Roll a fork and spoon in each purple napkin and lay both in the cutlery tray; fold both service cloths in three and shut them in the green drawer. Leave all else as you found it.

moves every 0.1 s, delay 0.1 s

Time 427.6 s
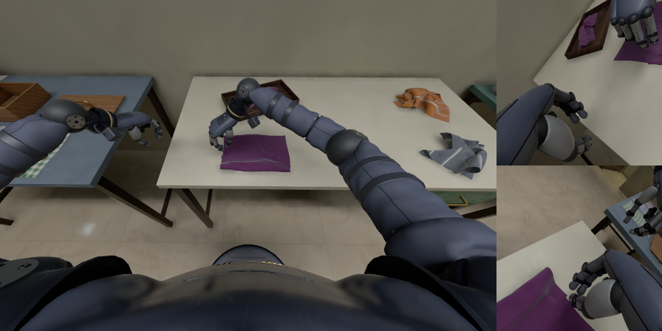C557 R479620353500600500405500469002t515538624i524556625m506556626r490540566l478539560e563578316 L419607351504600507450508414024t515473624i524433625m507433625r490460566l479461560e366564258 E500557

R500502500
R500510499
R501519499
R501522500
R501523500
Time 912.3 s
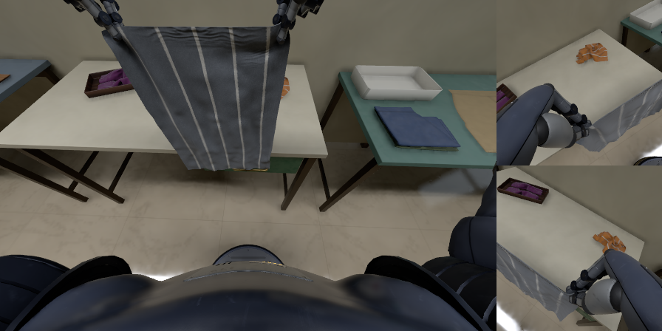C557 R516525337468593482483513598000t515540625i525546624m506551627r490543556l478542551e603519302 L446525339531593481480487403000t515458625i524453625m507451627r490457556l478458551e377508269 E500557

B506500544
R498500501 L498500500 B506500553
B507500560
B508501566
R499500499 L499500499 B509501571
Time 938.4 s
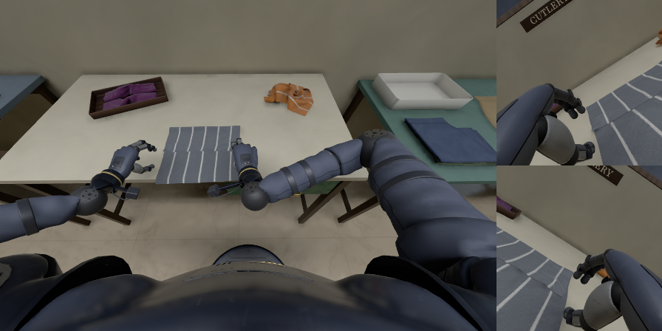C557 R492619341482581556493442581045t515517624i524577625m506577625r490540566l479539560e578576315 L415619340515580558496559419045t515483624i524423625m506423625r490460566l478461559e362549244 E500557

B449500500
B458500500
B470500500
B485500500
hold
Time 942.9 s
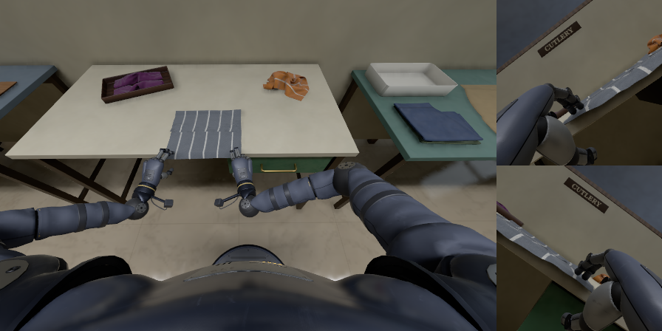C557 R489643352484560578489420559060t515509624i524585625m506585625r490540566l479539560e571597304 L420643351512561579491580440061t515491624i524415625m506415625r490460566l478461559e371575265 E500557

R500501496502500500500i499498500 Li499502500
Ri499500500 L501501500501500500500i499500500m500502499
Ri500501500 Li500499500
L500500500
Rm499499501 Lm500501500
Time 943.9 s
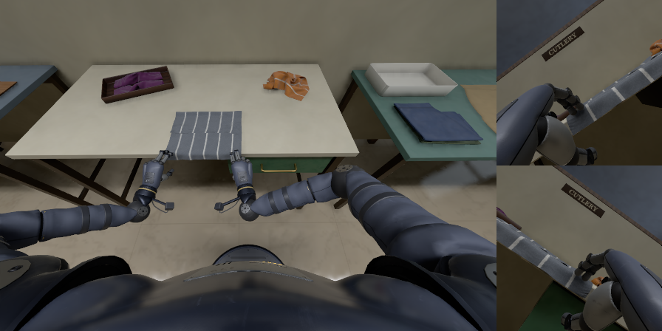C557 R489643350484557580489418556060t515509624i524584625m506584626r490540566l479539560e570598304 L420643350513557581491582443060t515491624i524416625m506417625r490460566l478461559e371576265 E500557

Rm501500500
hold
hold
Lm501500500
R500500501502500500500t500503500i500499500m500498499 L500500501502500500500t500497500i500501500m501501500
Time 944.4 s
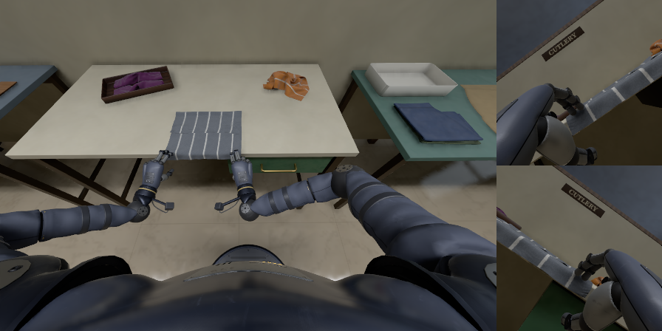C557 R489643350484557580489418556060t515509624i524584625m507584626r490540566l479539560e570598304 L420643350513557581491582443060t515491624i524416625m506416625r490460566l478461559e371576265 E500557

R500499501506500501500t501510500i500495500m500495499r500500498l500500499 L500499501506500499500t501490500i500505500m500505499r500500498l501500499
R499499501509500502500t500501500i500499500m500499500r500500499l501500500e496508493 L501499501509500499500t500499500i500501500m500501500r500499500l501500501
R499500502510500502500t500508500i500495500m500495500r500500499l500500499 L501499502510500499500t500491500i500505500m500505500r500500499l501500500
R500500502510500502500t499501500i500497500m500498500r500500501l500500501e495511491 L501500503510500498500t500499500i500503500m500502500r500500501l500500501
R500500502510500502500t500505500m500498500 L500501503510500498500t500495500
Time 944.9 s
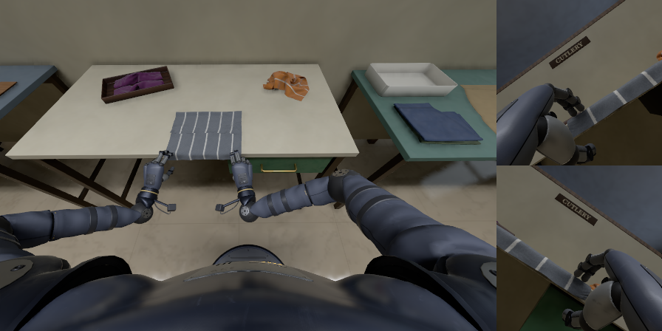C557 R488643351483547587491412546051t515514624i524581625m507581625r490540565l479539559e568601301 L420642351514547587492588454051t515485624i524419625m506419625r490460566l479461559e374580266 E500557

R500500503509500502500t501512498i500493499m500494499r500501498l500500498 L500500503510500499500t501488498i500507499m500506499r500500498l500500498
R499500503509500502500t500499500i500499500m500499500r500501500l501500500 L501500502509499499500t500501500i500501500m500501500r499500500l501500500
R499500502507500502500t500506499i500496500m500496500r500500499l501500499e495507494 L501499502506499499500t500494499i500504500m500504500r500500499l500500499
R500498501t499499501m500499501r500500501l500500501 L500498501t499502501i500501501m500501501r500500501l500500501e502501505
R501497501t500503500i500495500m500496500l500500501 L501497501t500497500i500504500m500504500
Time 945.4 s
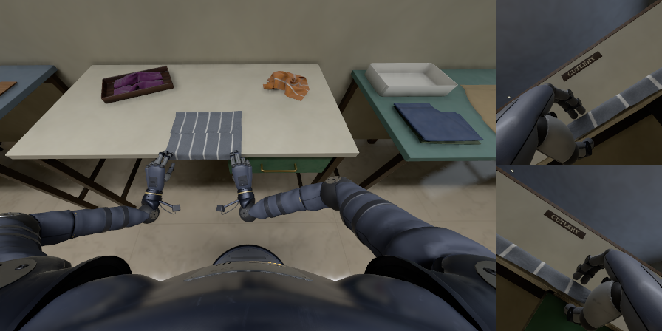C557 R488642353482531593494405531039t515521624i524575625m507576625r490541565l479539559e565606298 L420642353514532594495595469039t515478624i524425625m506424625r490460565l479461559e378587269 E500557

R500497501i500496500m500496500r500500501 L500497501i500505500m500504500
R500497501t500503500i500495500m500495500 L500497501500500500500t500497500i500505500m500505500
R500497501t500503500i500496500m500496500 L500497501t500497500i500505500m500504500
R500497501t500503500i500495500m500495500 L500497501t500497500i500505500m500504500
R500497500t500503500m500495500 L500497501t500497500i500504500m500505500
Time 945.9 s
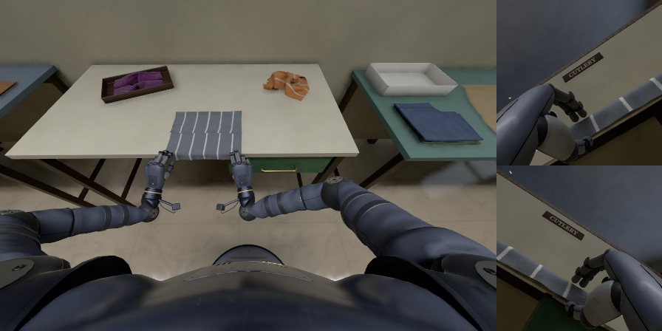C557 R488640353482531593494405530028t515526624i524568625m506569625r490540566l479539560e565605298 L421640353514531594495595469028t515474624i524432625m506431625r490460566l479461559e378586270 E500557

R500497500t500503500i500495500m500495500 L500497501t500497500i500505500
R500497501t500503500i500497500m500496500 Lt500497500m500505500
Rt500504500i500495500m500495500 L500497500t500497500i500505500m500505500
R500498501i500497500 L501497501t500497500m500505500
R500497501t500504500i500495500m500495500 L501497501t500496500i500505500m500505500
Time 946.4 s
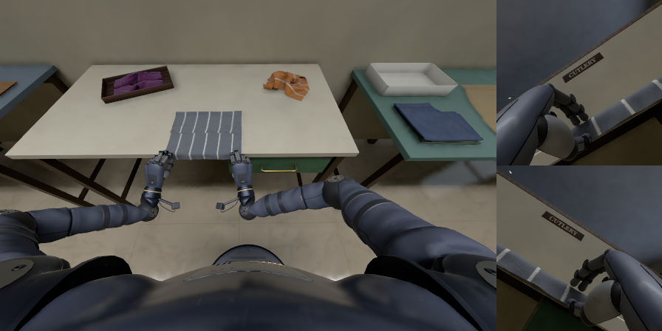C557 R488639354482531593494405530016t515530624i524561625m506562625r490540566l479539560e566604299 L420639354514531594495595469017t515470624i524439625m506438625r490460566l479461559e377585269 E500557

R500497501t499504500i500497500 L500497501i500503500
R499497500t499504500i500495500m500495500 L500497501t499496500i500506500m500505500
R499497500t500504500i500495500m500495500 L500497500t499496500i500506500m500505500
R500498501t500504500i500495500m500495500 L500498500t500496500i500506500m500505500
Rt500504500i500494500m500495500 Lt500496500i500506499m500505500
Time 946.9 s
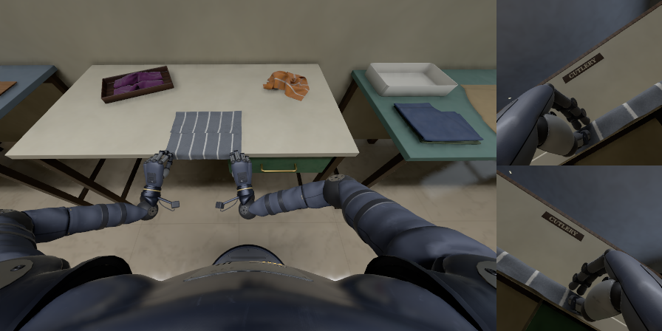C557 R488637354482531593494405530004t515536624i524555626m507555625r490540566l479539560e566604299 L421637354514531594495595469004t515465624i524446626m506445625r490460566l479461559e377584269 E500557

Rt500504500i500494499m500495500 Lt500496500i500506498m500505500
Rt500504500i500495499m500495500 Lt500496500m500505500
Rt500505500 Lt500495500
Rt500506500 Lt500494500
Rt500507499 Lt500493500m500503499
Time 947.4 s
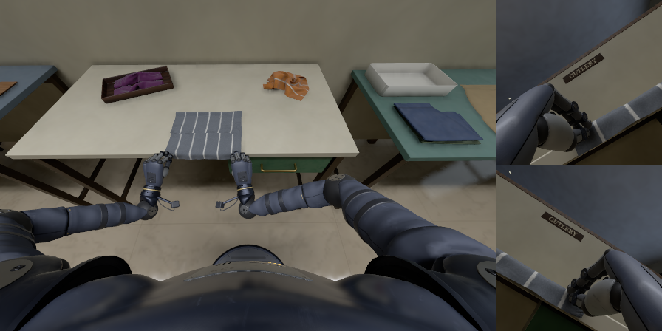C557 R488637354482531593494405530000t515540625i525549625m507550627r490540566l479539560e566604300 L421637354514531594495595469000t515461625i525452625m506451626r490460566l479461559e376584270 E500557

Rt500508499i499497499m499495498 Lt500493499
Rt502516494i497492497m498490495r500500498l500500498 Lt501488495i498504499m499508496r500500499
Rt503527487i495487494m498485491r500500497 Lt503476490i496510496m498513493r500500497l500500498
Rt504532485i494486493m498483490r500500497l501500497 Lt504469485i494515493m497517490l501500497
Rt504529486r500500497 Lt503470486r500500497
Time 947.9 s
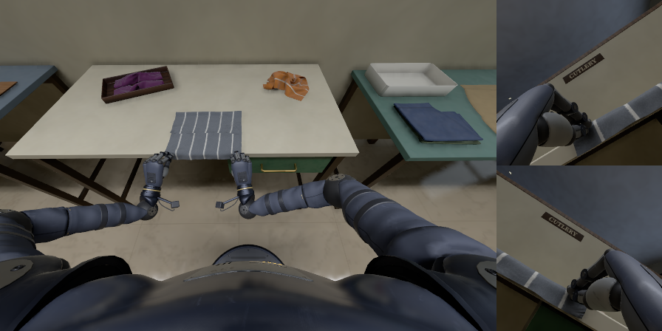C557 R488637354482530593494405530000t515545625i525547625m505550627r490540564l478539558e566604300 L421637354514531594495595469000t515456625i525451625m507451627r490460565l479461559e376584270 E500557

Ri494489495r500500497l501501497 Lm497516490r500500497l501499497
Rm498483490r500500497 Lr500500497
Rr500500497l500500498 Lt503473487r500500497l500500498
Ri495486493r500501497l500500498 Lr500499497l500500498
R500500501499500500500l500500498 L500500502499500500500l500500498
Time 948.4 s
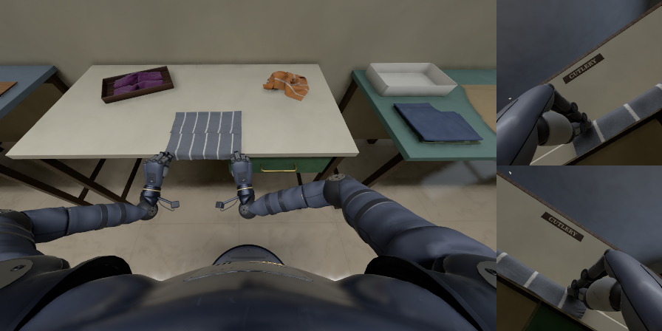C557 R488637354482530593494405530000t515548624i524547625m506550627r490540560l479540554e566604300 L421637354514531594495595470000t515453624i524451625m506451626r490460560l479460554e376584270 E500557

R500494503493500498500r500501498l500501498 L499494504493500501500r500499498l500499498
R500487505486500497500r500501498 L499487506486500502500r500499498
R500482507483500497500l500501499e517481512 L500482507483500502500l500499499
R500481507482500497500r499501499l500501499e514480513 L501481507482500502500r499499499l500499499
R499481509482500496500r499501499 L500481509482500503500r499499499
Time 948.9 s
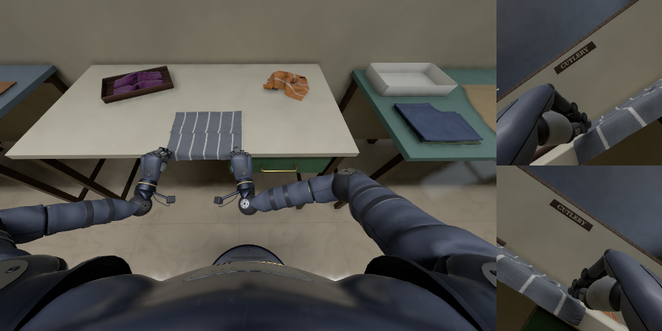C557 R488633356483547587491412546000t514548623i523547625m507550627r490542557l478541552e572599302 L421633356513547587493588453000t515453624i524451625m506452626r490459557l478459552e371575266 E500557

R499481511482500496500t500495501i502502501m499501499r500501500 L499481511482501503500r500498499
R500480513483500497500t500494500i502504501r500499504l501499503 L499479513482500502500t500504500i499499500m500498499r500500503l501501503
R500479514483500497500i502503501m499501499r500498506l501498505e506476513 L500478515483500502500r500502506l501502505
R500479516484500497500t500497500r500498506l501498506e503474514 L501477517484501503500r500502507l501502506
R500480518485500497500t500499500i501502501r500499504 L500479518484500502500t501491497i498505498m500505497r500500502l500500501
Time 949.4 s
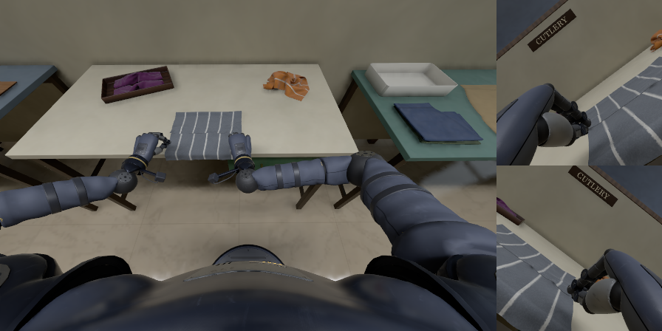C557 R488623361487574566486433573000t514545623i524548625m505552626r490541560l479540554e577588309 L420623362510574566489567427000t515456624i524449626m506449626r490459559l479460554e366562262 E500557

R500482519485500497500t500500499m500499499r500500501l500500501 L499481519485500502500t501493497i499504498m499503498r500500497l501499498e501482513
R500484519485500497500 L499484519485500502500t501498499i500502500m499501500r500500497
R499486519485500497500r500501498l500501499 L499485520485500502500r500500499l500500499
R499488520486500497500l500501498 L500487521486500502500t501498499m500501499
R499489521487500497500e491478509 L500488522487500502500m500501499r500500501l500500501
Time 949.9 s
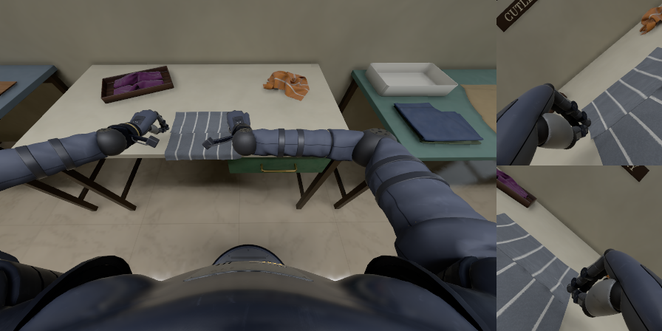C557 R488614371492591542483457589000t514545622i525550626m505551626r490541563l479540557e576575315 L420613372507590542486543411000t515456624i524449626m505449626r490459560l479460554e367552270 E500557

R499491522488500497500r500500499 L500490522487500502500
R499492522488500498500m499500500 L500492522487500502500r500500501
R499494522487500498500 L500494523487500502500
R500495519490500498500 L500495520489500502500
R500498510495500499500 L501498510
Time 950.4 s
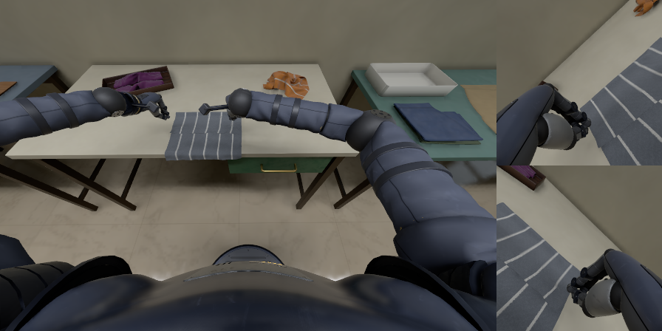C557 R487609382497598518481482596000t514545622i525550626m504551626r490541561l478540555e569566320 L420608384503598519485519403000t515456624i524449626m505449625r490459561l479460555e375540285 E500557

Ri500499500
hold
L500499499
L500500500i500501499
hold
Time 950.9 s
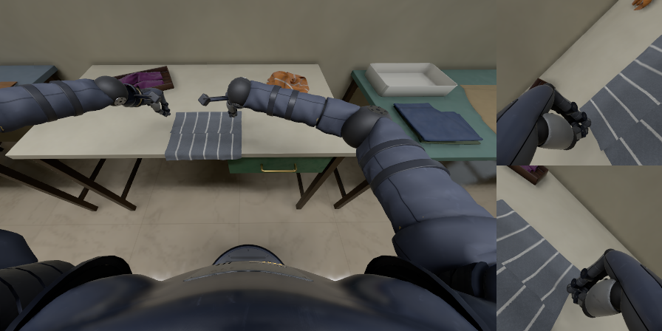C557 R487609385497599514481486597000t514545622i525550626m504551626r490541561l478540555e568564320 L420608386502599514485515402000t515456624i524449626m505449625r490459561l479460555e378538289 E500557

R501501500m501499500
Lt500498499
hold
R500500500
hold
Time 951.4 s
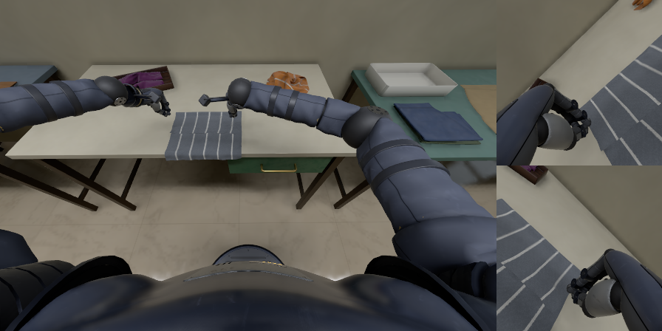C557 R488609385497599514481486597000t514545622i525549625m505551626r490541561l478540555e568565320 L420608386502599514485515402000t515456623i525449625m505449625r490459561l479460555e378538289 E500557

R500500499m499500500 L500500499
R501501487505500501500t500495501i501505501m500505501 L500501486504500499500t500504500i501496501m500496501
R502502471511500502500t500481502i501517502m500518502r500500502l501499502e520508495 L500502470510500499500t500517501i502485502m500483501r500500502l500501502
R502503463514500503500t500470501i501527501m499525501l501498503e522512493 L500503461514500498500t500527501i502476501m500473501r500501505l500501504
R502504463514500503500t500474500i501524500m501523499r500500502e517516492 L500504461515500497500t500526501i500480500m500480500
R502507466514500503500t500485500i499516499r500500502l500500502e512517492 L500507465515500498500t500516500i499485499m500487500r500500502
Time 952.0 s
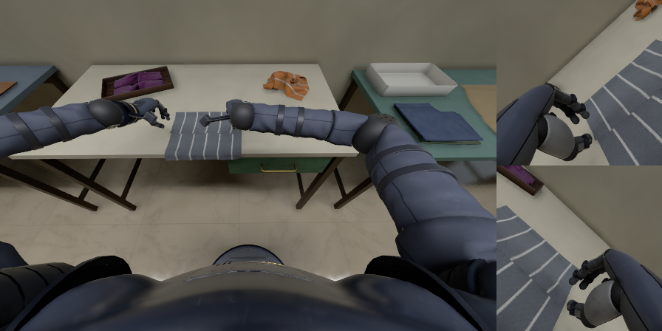C557 R488610373494595530482469593033t514523624i526569627m504572627r490541563l479539557e574568318 L420609374504595530485530406032t515476624i527430627m506428626r490460564l478461558e370544277 E500557

R502509469514500503500i498507499r500500502 L500509469514500498500t500506500i498493499m500494499r500500501
R502510471513500503500i498502499m501501500r500500502 L500511471514500498500
R502510473513500502500t501500500l500500501 L500511472514500498500i498500499m501500499
R501510475514500502500r500499501e501518492 L500511474515500498500
R501511478514500503500t501499500i499502499m500501499e499517492 L500512477515500498500t500501500i499498500m501499500
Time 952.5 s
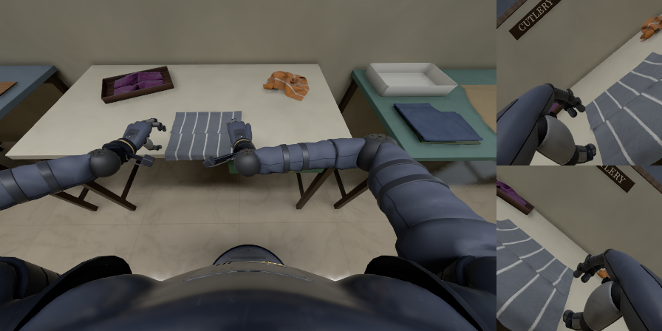C557 R489614357490583554484445582052t514513624i524579626m506580626r490541565l479539559e579579313 L419614357508584554488555417050t515486624i524421625m506420625r490460566l478461559e364553258 E500557

R501513480515500503500t500498501i500503500m500502499e498519491 L500514480515500498500t500502500i500497500m500497500
R501514481515501503500e495520491 L500515482515500498500t500502500i500497500
R501517483515501503500i500501500 L501517483516500498500
R501519484516501503500 L501519483516500498500
R501522485516501502500 L501521484516499498500
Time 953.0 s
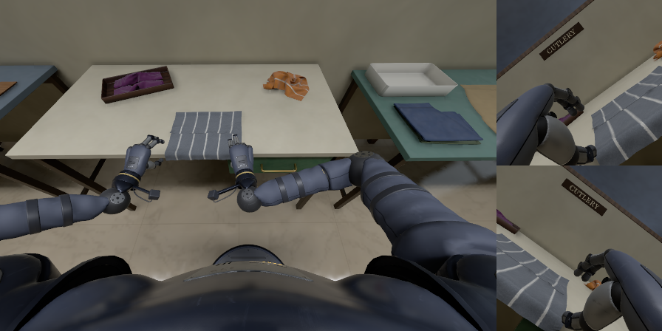C557 R489622347486564576489423563056t515511625i524582626m506582625r490540566l479539560e577589308 L419622347510564576491577437055t515488624i523418625m506418625r490460566l478461559e364558256 E500557

R501524485515501502500 L500524485516499498500
R501526487515501503500 L500526487516499498500e513530522
R500527489516501503500e488527479 L500527489516499498500
R501528491516501503500e489531472 L500528492515499498500
R501529492515500503500e488531469 L501529493515499498500
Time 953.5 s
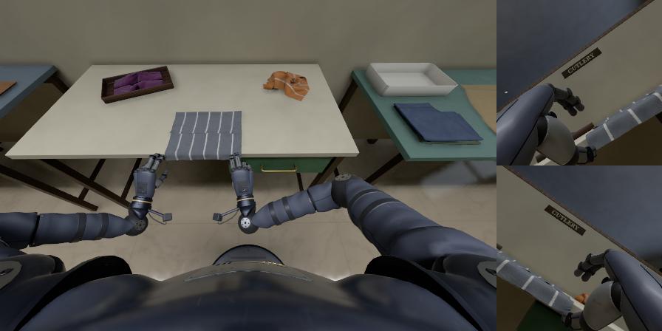C557 R490635340485537592494407537056t515511625i524582625m506582625r490540566l479539560e571603299 L419635340512537592495593463055t515488624i523418625m506418625r490460566l478461559e371573266 E500557

R501520494510500502500e491520478 L501519495510499499500
R500507497e496507491
hold
L500500500500500500500
hold
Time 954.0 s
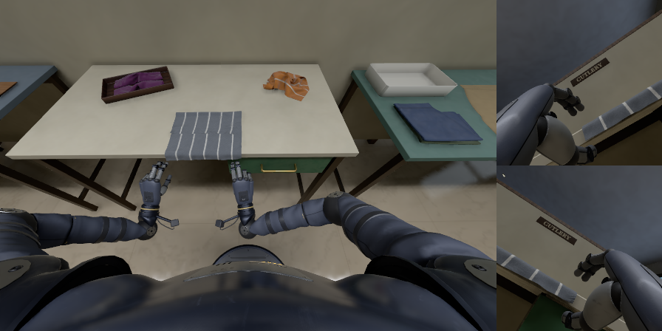C557 R490641339485526595496403525056t515511625i524582625m506582625r490540566l479539560e567612290 L420641339511526596497597474055t515488624i523418625m506418625r490460566l478461559e377585270 E500557

hold
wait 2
R500499500
hold
hold
R499499508501501500500e499503498 L500499508501499500500
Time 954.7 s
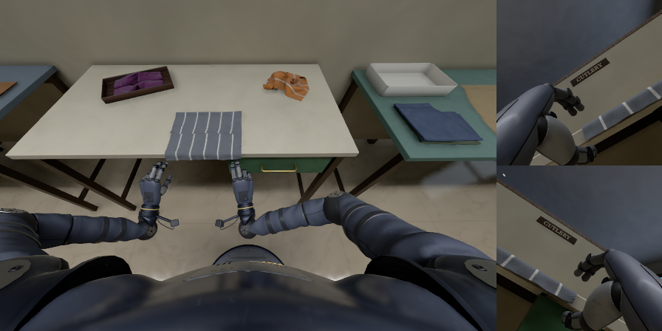C557 R490641339485526595496403526056t515511625i524582625m506582625r490540566l479539560e567612290 L420641339512526596497597474055t515488624i523418625m506418625r490460566l478461559e377585270 E500557

R498499517e498504496 L501499516
R497500519501501500500 L502500520502499500500
R498500519502501500500 L501500519502499500500
R497499519502501501500 L500499519501499500500
R497499519502501501500 L500498519501499500500
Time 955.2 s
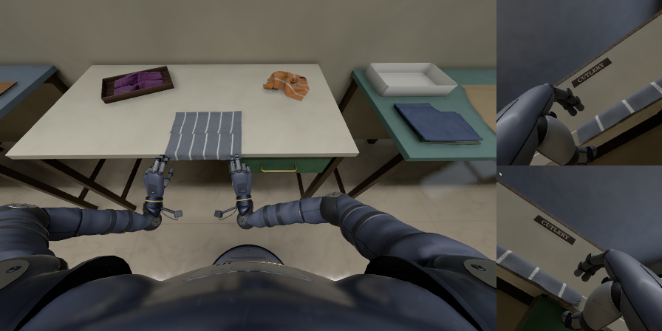C557 R489641348487523596497403523056t515511625i524582625m506582625r490540566l479539560e565612290 L420641347510523597497597477055t515488624i523418625m506418625r490460566l478461559e380586273 E500557

R498499519 L501499518502499500500
R498499517501501500500 L502500517502498500500
R499499512 L501499512
R499499506 L500499506
R500499503 L500499503
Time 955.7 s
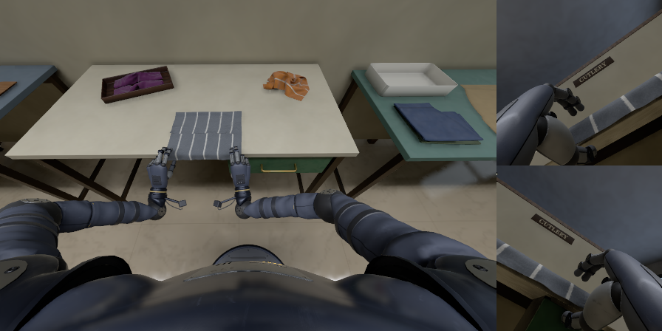C557 R488640356488521597498402521056t515511625i524582625m506582625r490540566l479539560e561611291 L420640356508521598498598479055t515488624i523418625m506418625r490460566l478461559e383589277 E500557

R500498502t500504500i500496500m500496500 L500498502t500496500i500504500m500504500
R500496501t500505500i500495500m500495500 L500496501t500495500i500502500m500502500
R500494500t500501500i500499500m500499500 L500494500t501486498i500506499m500506499r500499498l501500499
R500493500t501508499i500497499m500497499r500500499l500500499 L500493500t500497500i500502500m500501500r499500500l501500500
R501493500t501514498i499494499m500494499r500500497l501500498 L500492500t500494499i500504500m500504500r500500499l500500499
